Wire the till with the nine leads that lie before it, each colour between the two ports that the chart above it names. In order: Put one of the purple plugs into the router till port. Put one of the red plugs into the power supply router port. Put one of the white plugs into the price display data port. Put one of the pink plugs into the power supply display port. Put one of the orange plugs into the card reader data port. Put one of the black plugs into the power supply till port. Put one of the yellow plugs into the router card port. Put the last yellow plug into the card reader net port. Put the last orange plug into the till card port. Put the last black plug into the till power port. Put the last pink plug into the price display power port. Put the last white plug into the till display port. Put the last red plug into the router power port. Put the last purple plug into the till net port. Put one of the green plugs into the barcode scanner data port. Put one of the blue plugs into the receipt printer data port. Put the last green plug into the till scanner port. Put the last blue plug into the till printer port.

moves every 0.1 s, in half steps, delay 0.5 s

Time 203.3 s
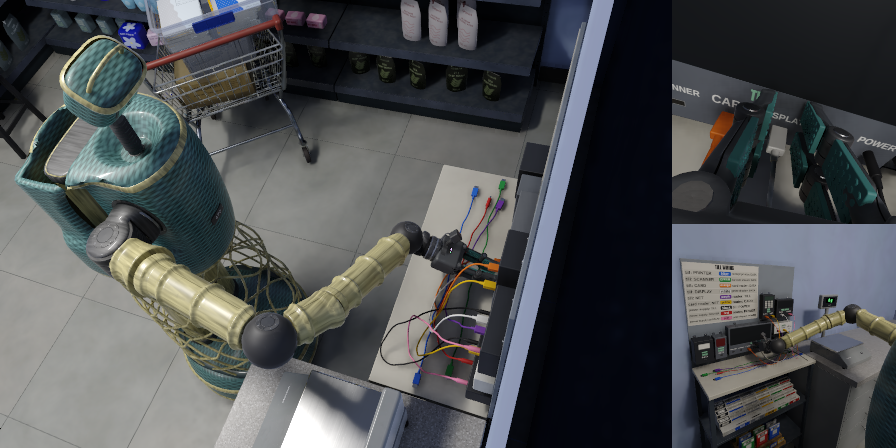C556 R544849435589532466464500407025e420786369

R486492552500466511500
R494492555500464511500
R501494555502462510500
R504496553501464508500
R509500553499464507500
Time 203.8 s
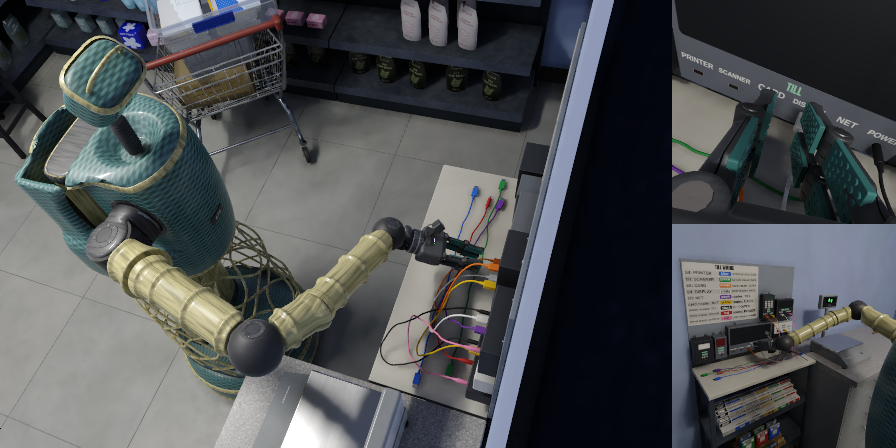C556 R535845447591540490490499401025e414780363

R512502556498462505500
R514504555499462503500
R518502553501464502500
R521504550503464501500
R521506552502462499500
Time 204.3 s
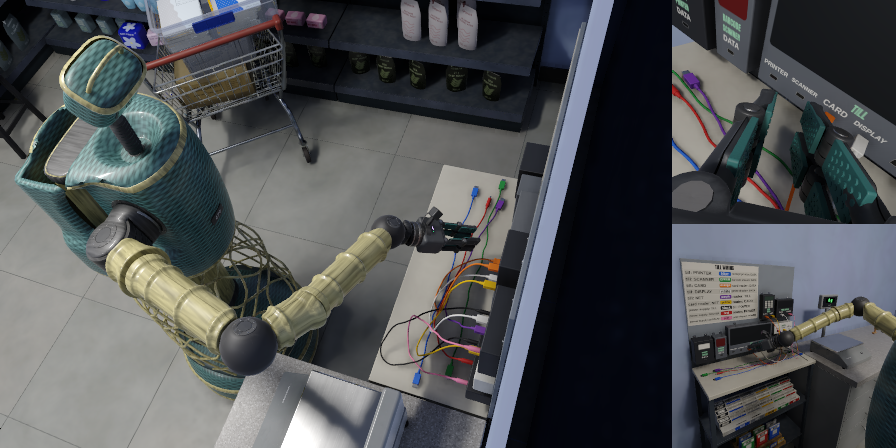C556 R535845460587546517520499402025e413774364

R522508549503462497500
R524510548503464497500
R525512546505464496500
R524512548506464493500
R525516546506464493500
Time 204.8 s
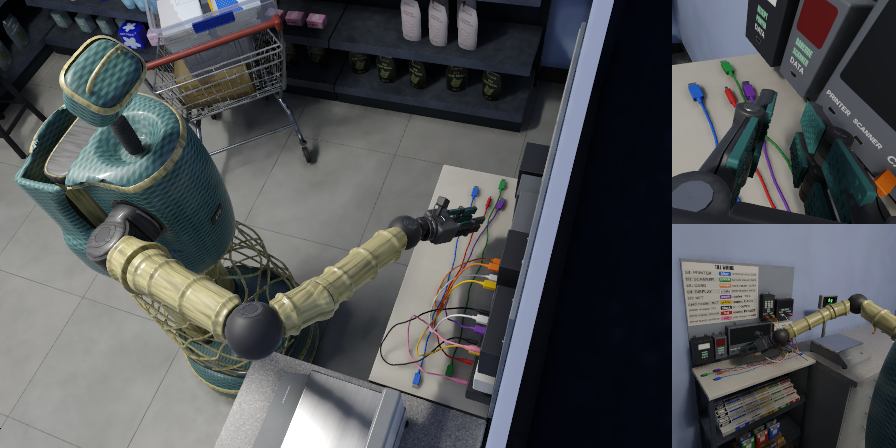C556 R540846475576547546552500414025e417771371

R525518541508466494500
R524522539510466493500
R523526536510466493500
R517530527509470496500
R509530520507474497500
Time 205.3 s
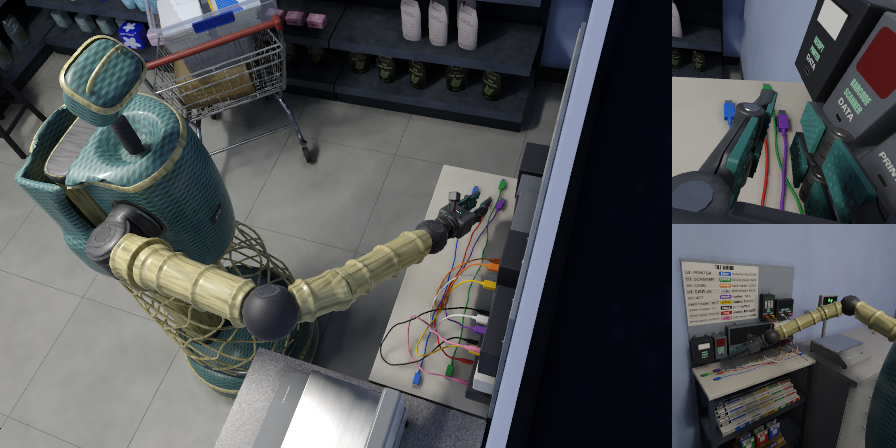C556 R547849488558541570577499437025e425775382

R504518509505484496500e512542517
Re502522499
hold
hold
hold
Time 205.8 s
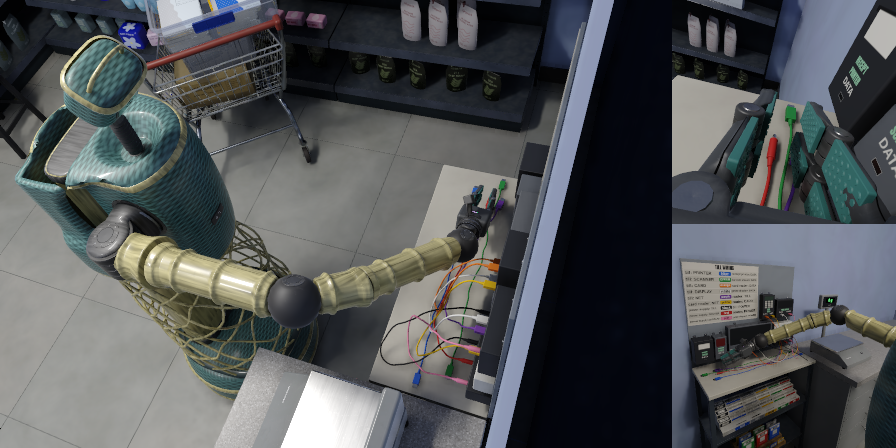C556 R552857497534532588593500464025e434790393

hold
R509518516500506500491
R517536527500510500500
R513540525501508502500
R505532506
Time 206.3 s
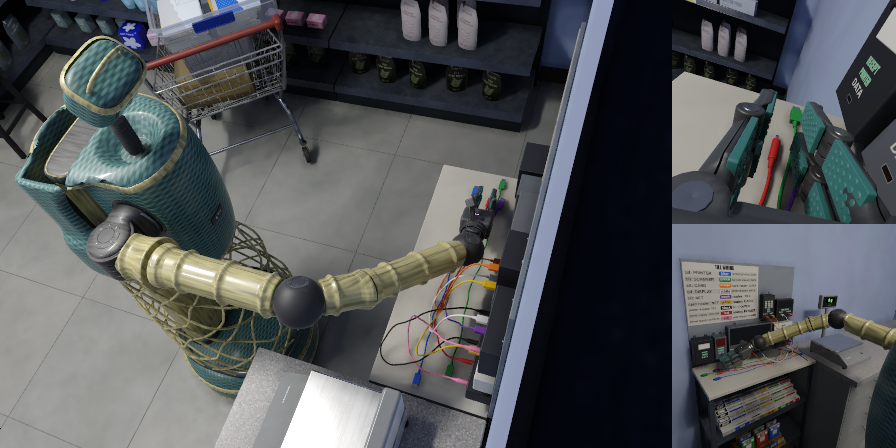C556 R552857497534532589593499464025e434793393

R499524498
R497520499
R499514503
R501508502
hold
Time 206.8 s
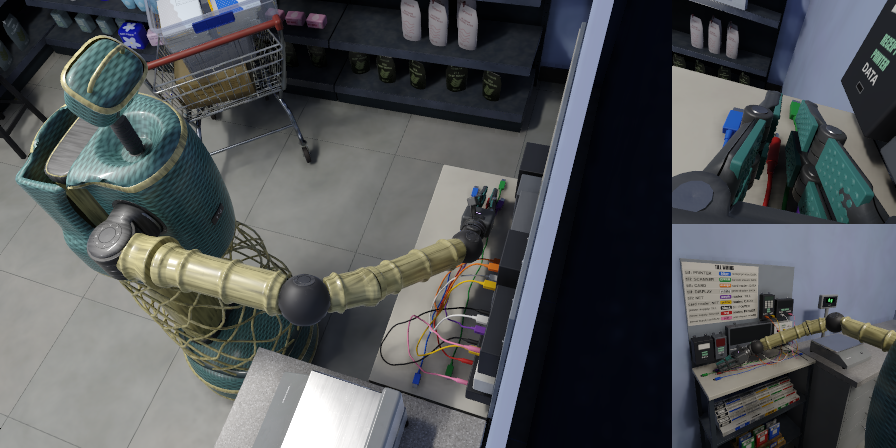C556 R555865501538532587591500460016e436799397

hold
R501508502500500500484
hold
hold
hold
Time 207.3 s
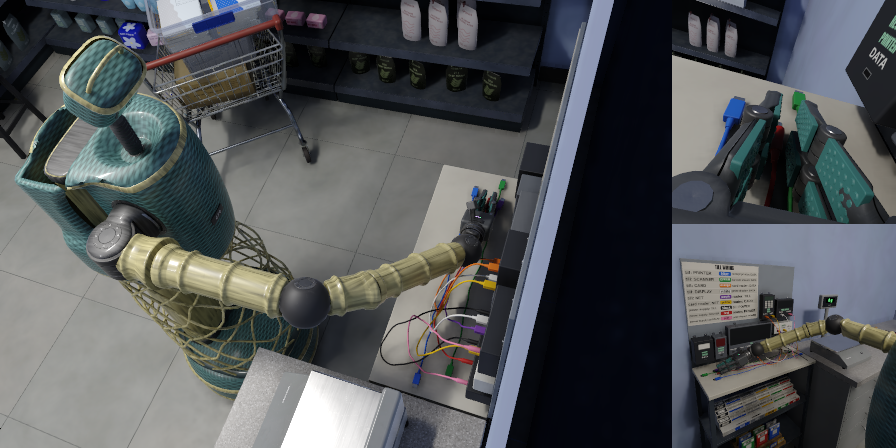C556 R554867501539531587591499459016e436801397

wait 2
R501482513499498503500
R499456518
R481434502496502502500
R453428475495510502500
R435432448491516504500
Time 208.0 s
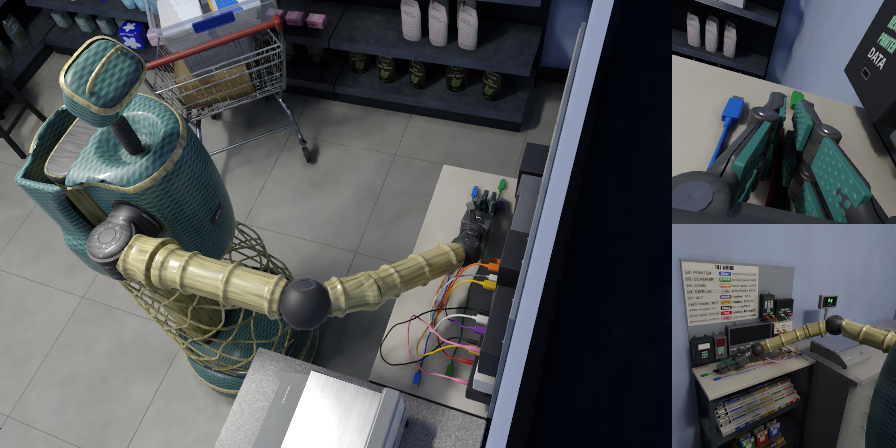C556 R555867501539531587591499459010e436802396

R427442441490516507500
R426452439488516508500
R424456440488518508500
R424458434489520509500
R423458432489520509500
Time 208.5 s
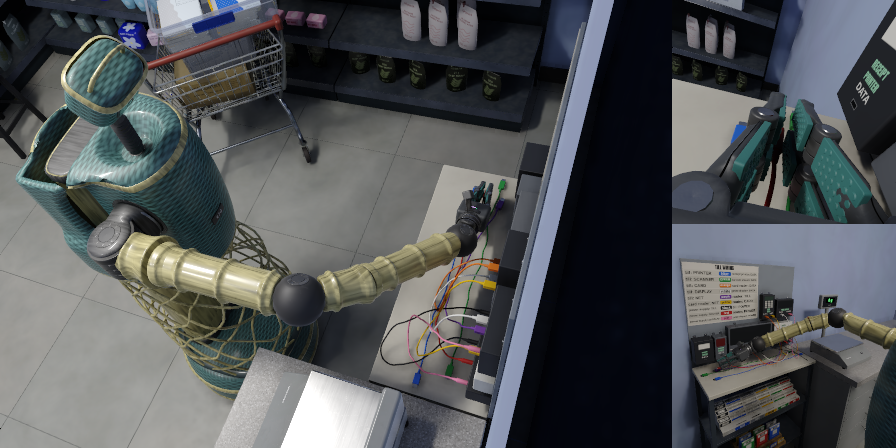C556 R548854499543534584589499455010e430783387

R426460433490520511500
R426464435490520511500
R426464433489520509500
R426464428491522509500
R425466426492524510500
